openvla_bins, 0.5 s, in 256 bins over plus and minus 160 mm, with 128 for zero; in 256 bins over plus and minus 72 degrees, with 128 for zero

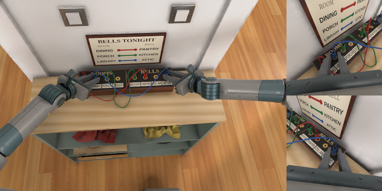R 116 -94 1027, -51 -27 82, 77 -56 30, 24. L -221 -77 1001, 37 -31 88, 86 47 -19, 24. Base. Camera 957, 4 -43 -90

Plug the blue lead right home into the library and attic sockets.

157 140 77 128 128 128 88 108 142 74 128 128 128 88 128 128 128
